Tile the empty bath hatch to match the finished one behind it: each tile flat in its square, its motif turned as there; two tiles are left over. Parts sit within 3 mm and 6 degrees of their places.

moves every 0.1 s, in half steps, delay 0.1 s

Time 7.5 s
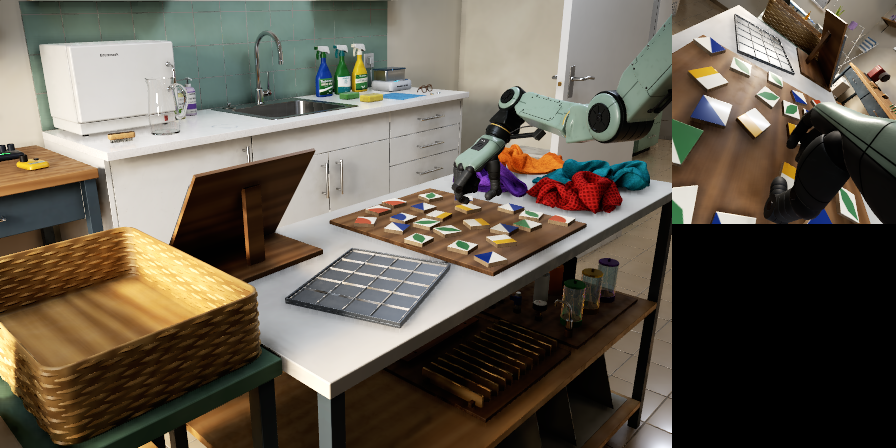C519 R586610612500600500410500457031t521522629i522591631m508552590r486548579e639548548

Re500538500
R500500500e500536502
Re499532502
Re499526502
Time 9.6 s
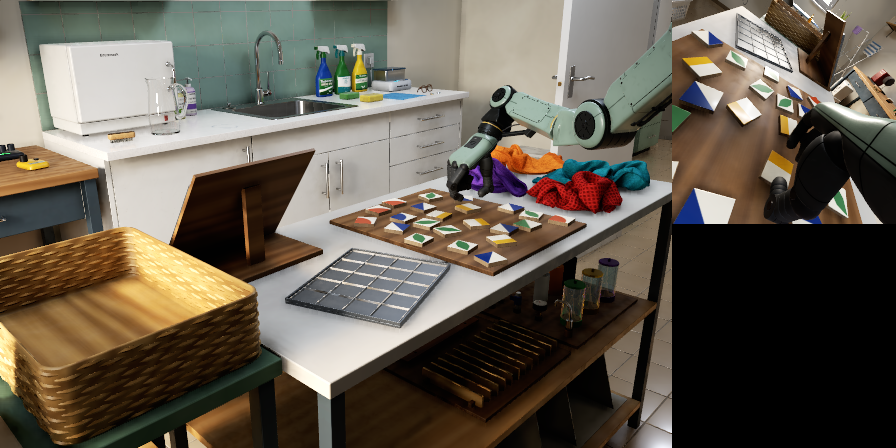C519 R583610619500600500412500453031t521522629i522591631m508552590r486548579e635553557

R500510500
R500518500
R500522500
R500522500
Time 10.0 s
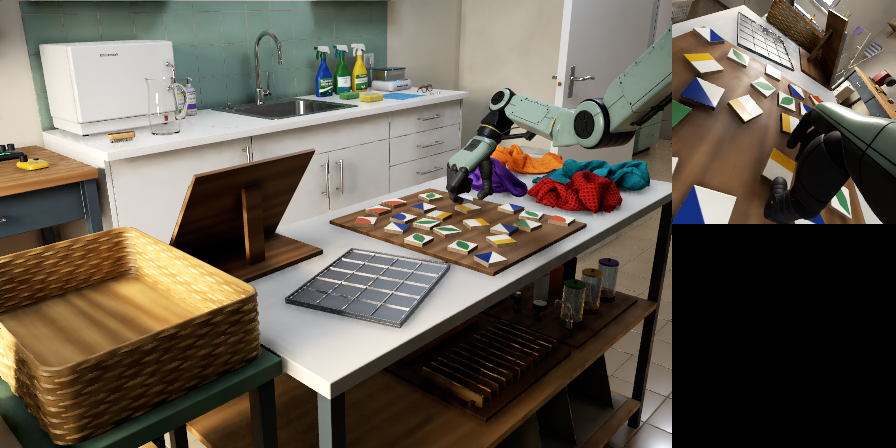C519 R583613619500600500412500452031t521522629i522591631m508552590r486548579e635552557

R500518500
R500512500
hold
hold
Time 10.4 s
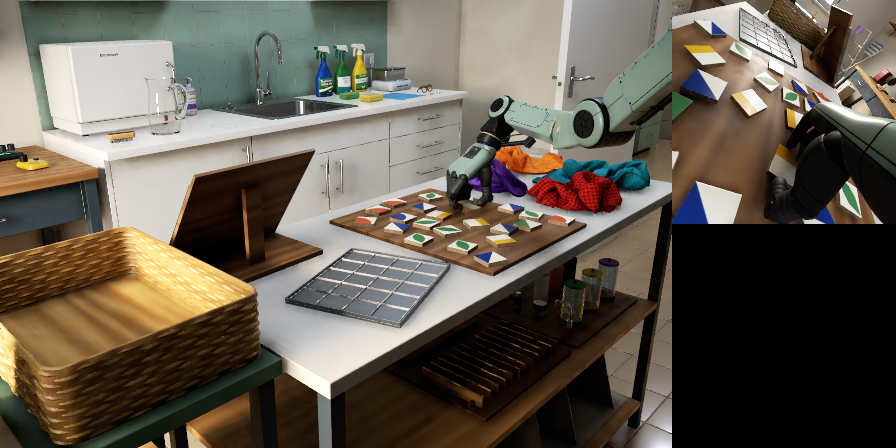C519 R583617619500600500412500452031t521522629i522591631m508552590r486548579e635552558

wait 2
Rt501504499i501496499
Rt501505499i501495499
hold
Ri500499500
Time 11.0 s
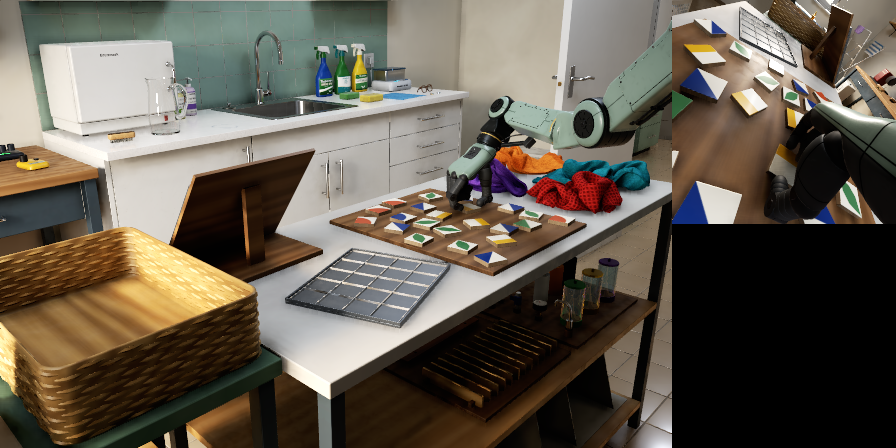C519 R583617619500600500412500452026t522524629i522588631m508552590r486548579e635552558

Rt500501500i500499500
Rt500503499i500497499m500500498r500500499
Rt501505499i501494498m500499496r500500496
hold
R500490500t501506498i501493498m500500496r500500496
R498472499m500500496r500500497
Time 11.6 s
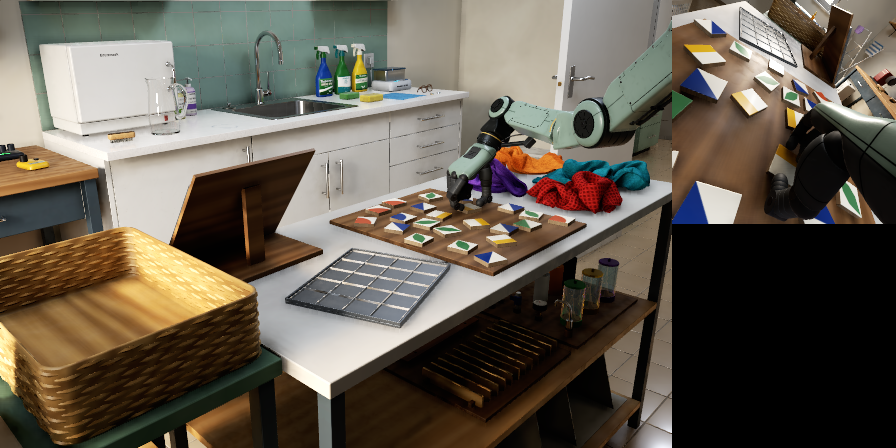C519 R583617619500600500412500452024t522526629i522587630m508552587r486548576e635552558

R488460486500504500500m500500496r500500497
R473458468500510500500t500506498m500500496r500501497
R459462453500516500500m500500496r500501497
R443476436500520500500
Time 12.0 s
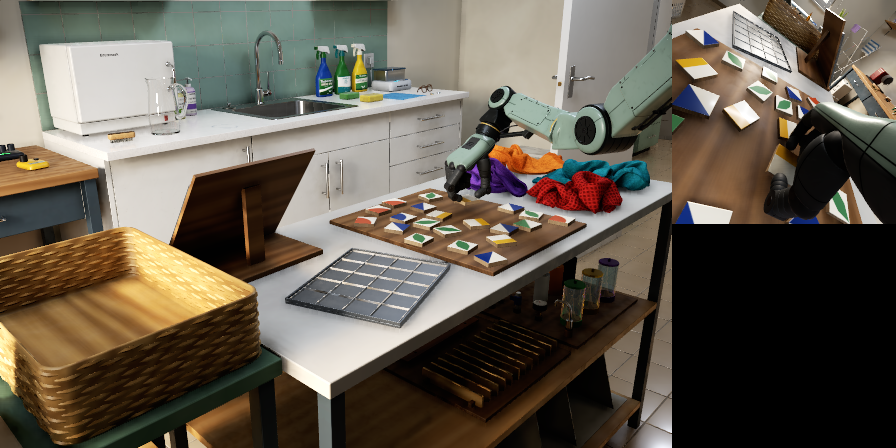C519 R580609616500600500411500455024t523526629i522587630m508552582r486549573e635556554

R433492422498522500500m500500496r500501497
R429500417498522500500
R428502419498522500500
R428502419500522500500m500502499r500501498
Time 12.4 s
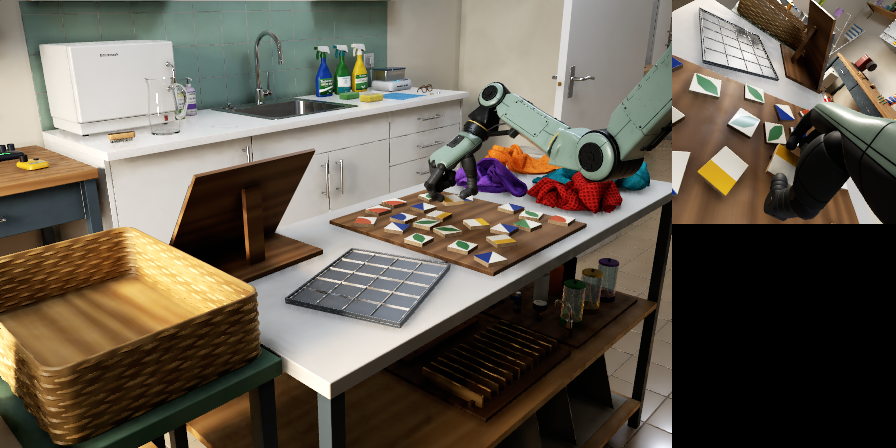C519 R566606600500600500404500471025t523526629i522587630m508552577r486550569e632566539

R429500417500522500500
R430500419499524502500
R430500419499524502500
R430500419500522502500
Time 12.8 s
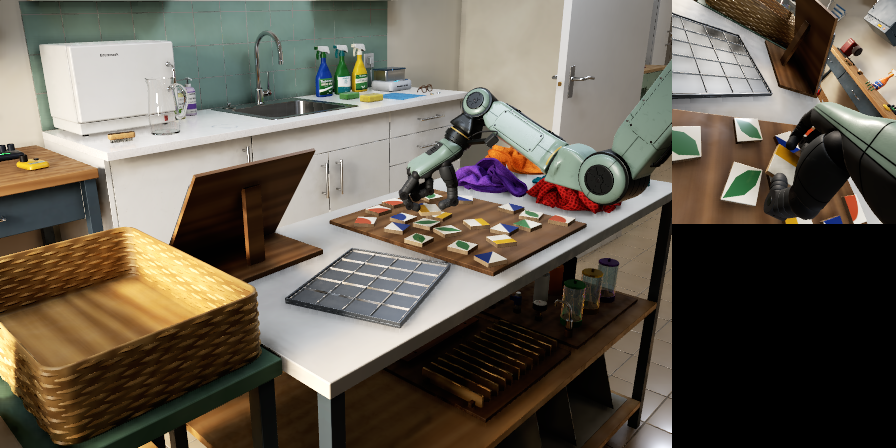C519 R550606582501600500401501488025t523526629i522587630m508554576r486551567e630573525

R428500419500522502500
R430500419500522500500
R430498421500522500500
R430500419500522502500
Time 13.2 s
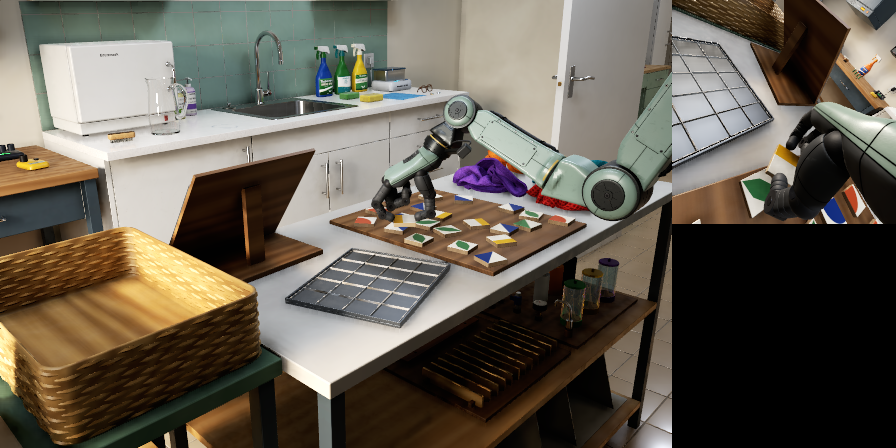C519 R534606564501600500400501506025t523526629i522587630m508554576r486551567e626576515

R430500419500522502500
R430500419500522502500
R428498419500522502500
R430500419500522502500
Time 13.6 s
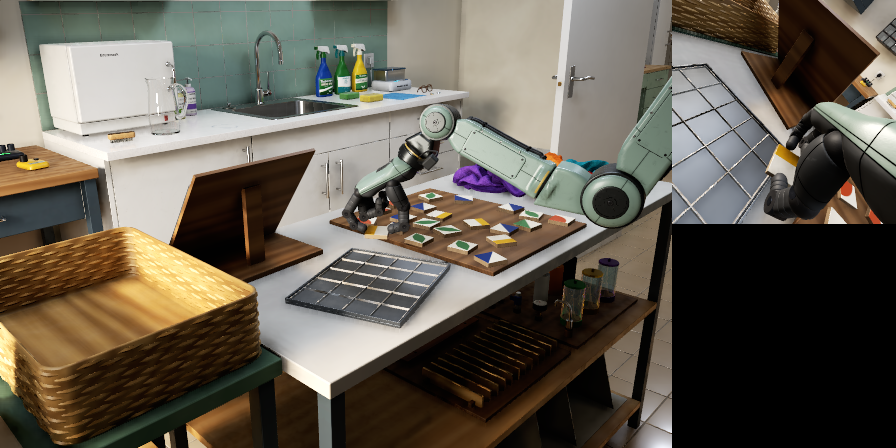C519 R518606546501600500403501524025t523526629i522587630m508554576r486551567e621576506

R430502421500522500500
R436508426500522500500
R444518434500520502500
R465530459500512502500
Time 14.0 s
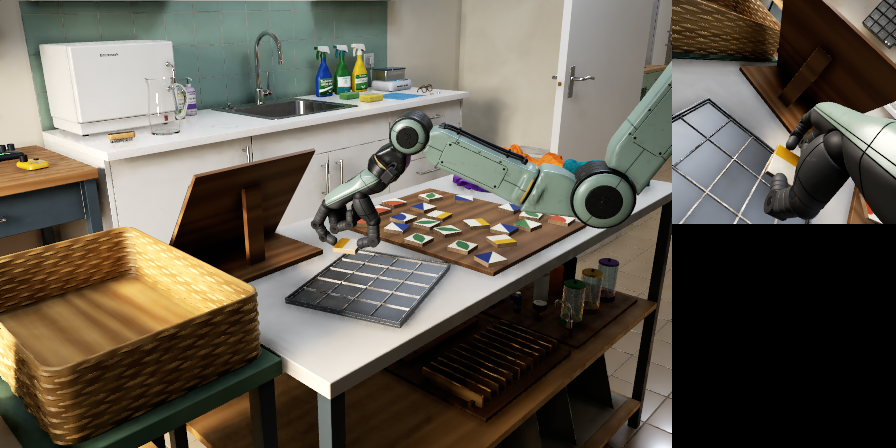C519 R502607528501600500408501540025t523526629i522587630m508554576r486551567e612572499

R486534485t499506498r500501500
R498522499
R502506501
hold
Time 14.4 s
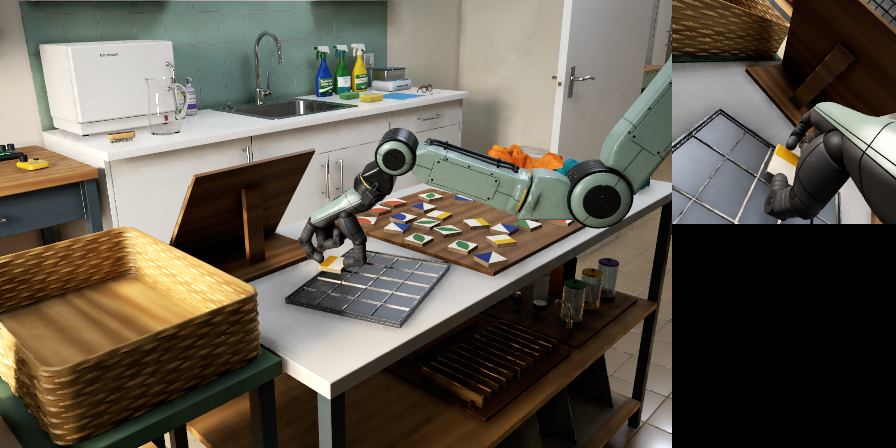C519 R497613523501600500411501545025t522526629i522587630m508554576r486552567e609572496

hold
R500504502497502503500
R500508502493502504500
R502510501491500504500
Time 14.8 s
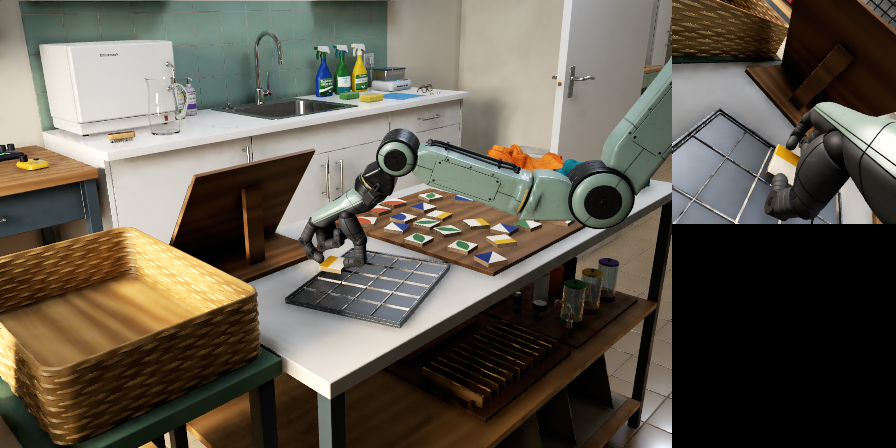C519 R498614523499600499411500546025t522526629i522587631m508554576r486552567e610572497

R502510501491500504500
R502510501493500504500
R500508502495502503500
R500508500
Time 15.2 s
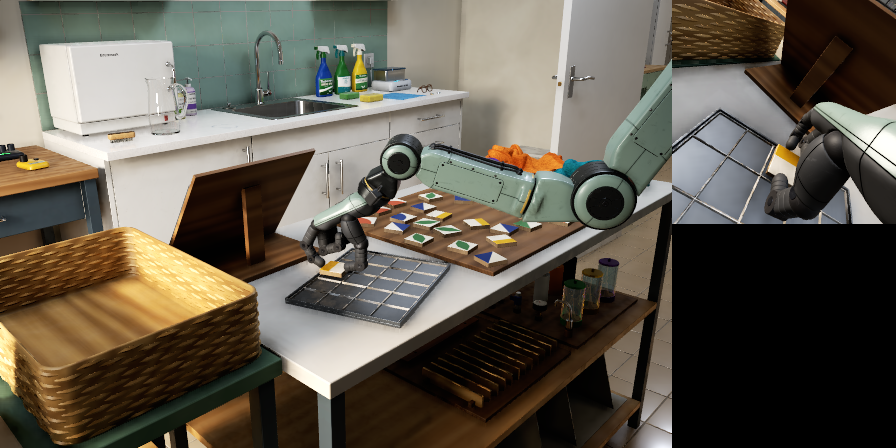C519 R498616523496600493411500546025t522526629i522587631m508554576r486552567e612573498

R500508500
hold
hold
hold
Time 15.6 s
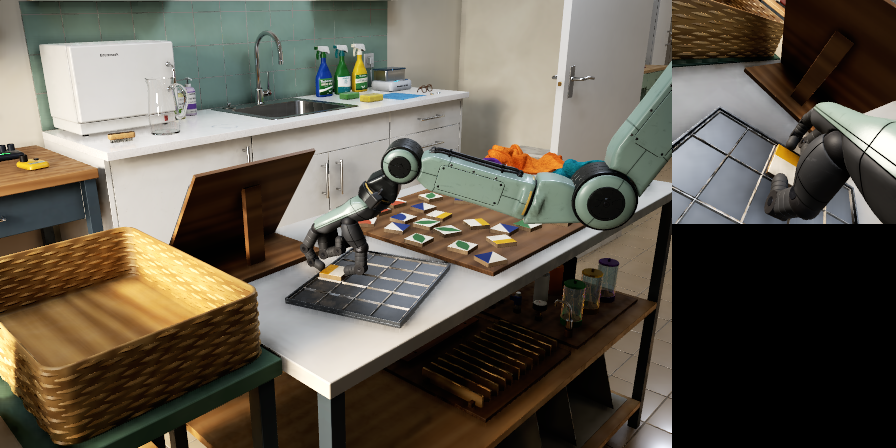C519 R498617523496600491411500547025t522526629i522587631m508554576r486552567e612573498

R502500500t500503499i501496499
Rt500499500i500499500
Ri500501500
R500498500
R500494500t500499500i500502500
R500488502t499497501i499504501m500499506r500498505
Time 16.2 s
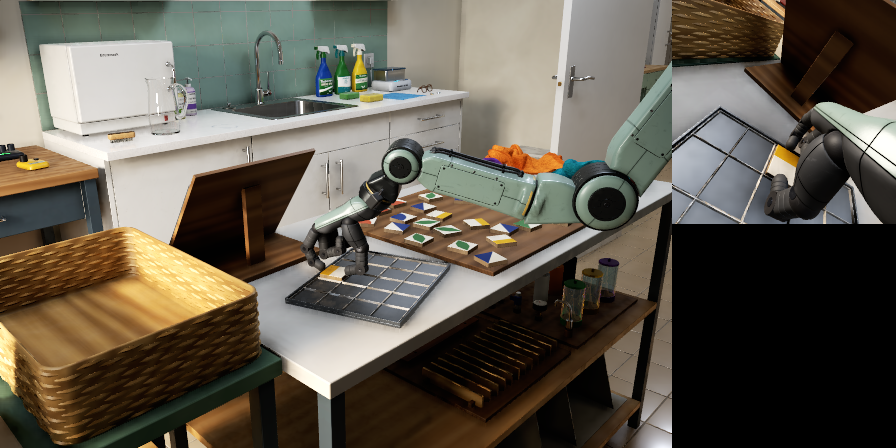C519 R498617523495600492411500547027t522525629i522587631m508554576r486552567e612573498

R500472502i499503501m500498509r500497508
R506456509t500498501m500498509r500497509
R525452533500502498500m500500507r500499507
R545460557501504498500m500501505r500499505
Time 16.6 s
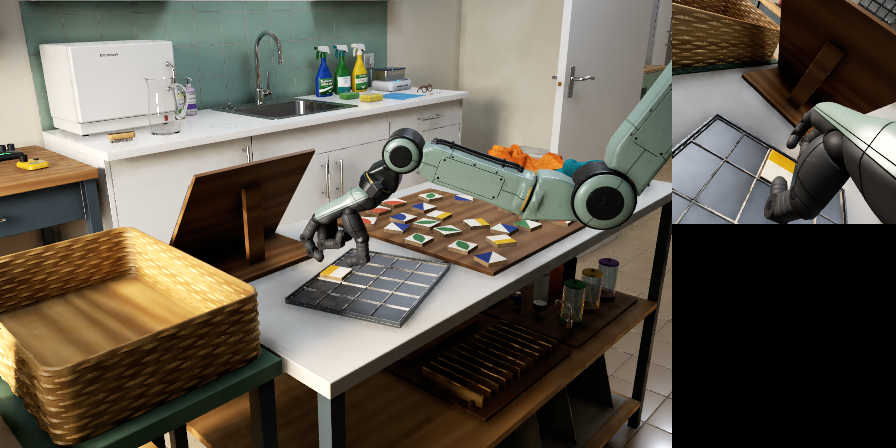C519 R498611524495600492411500547030t521522630i522590632m508552584r486549575e612573498

R558478574501504498500r500500503
R562494581501506498500
R562500583501506498500
R562500583503506497500
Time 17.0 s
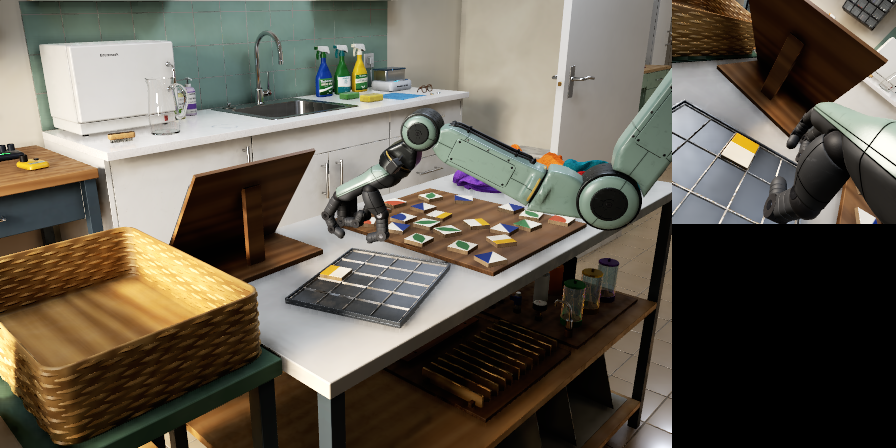C519 R508606537496600493413500549031t522522630i522590632m508553589r486548579e617575502

R562500583504506499500
R564502581501506498500
R564500583503506497500
R562500583503506497500
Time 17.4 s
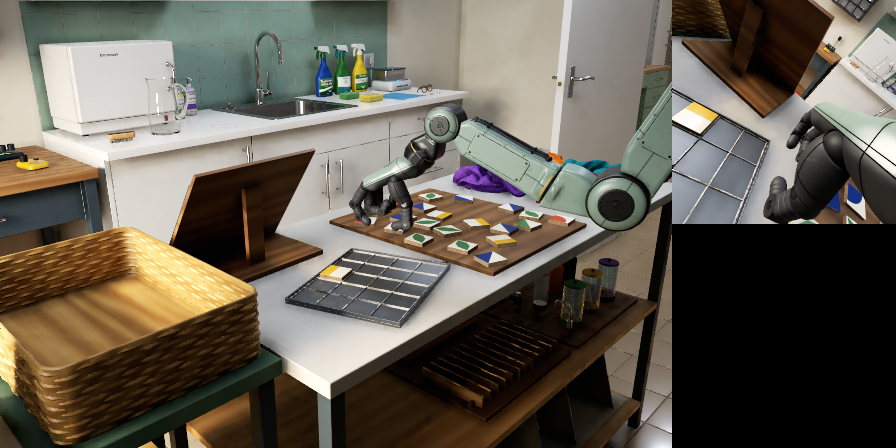C519 R524606557497600495416500554031t522522630i522590632m508553589r486549580e624577507

R562500583503506497500
R562500583503506497500
R562500583503506497500
R562500581
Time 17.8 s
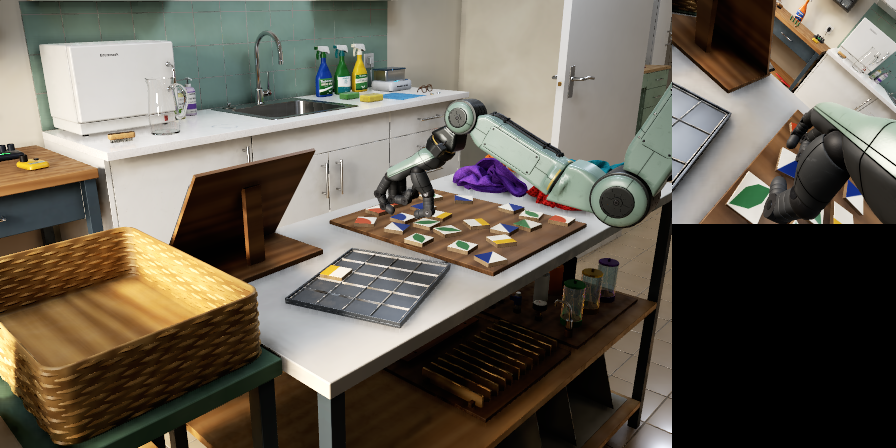C519 R539606576498600497418500557031t522522630i522590632m508553589r486549580e629577512

R562500581502506500500
R562500581503508497500
R559504578503506497500
R553510569503504497500
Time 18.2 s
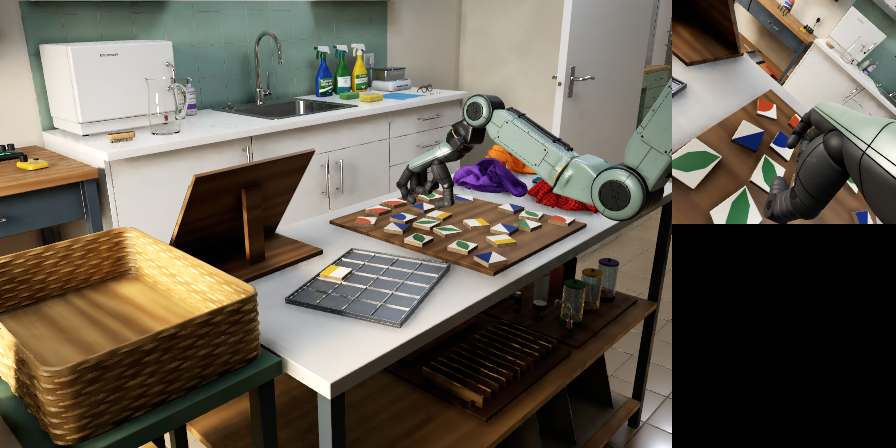C519 R553606595499600498421500561031t522522630i522590632m508553589r486549580e633576519

R534520545
R518526520502502500500
R506518507
hold
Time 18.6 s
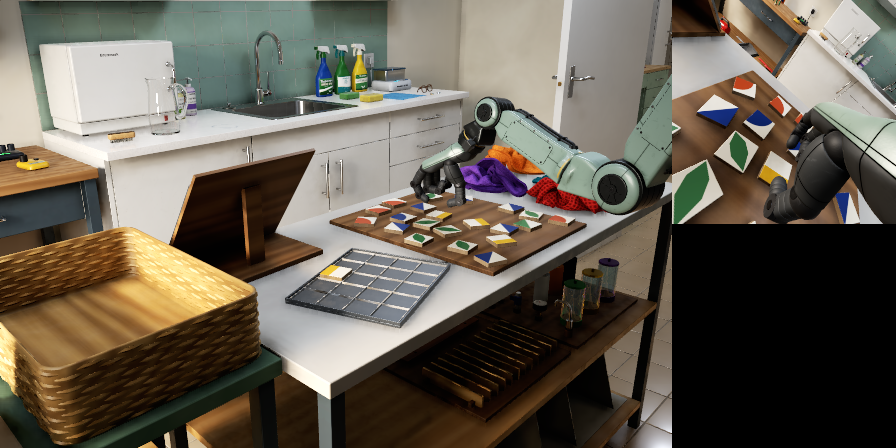C519 R561610606500600500422500562031t522522630i522590632m508553589r486549580e635576522

hold
R500500500
R500502500
R500510500
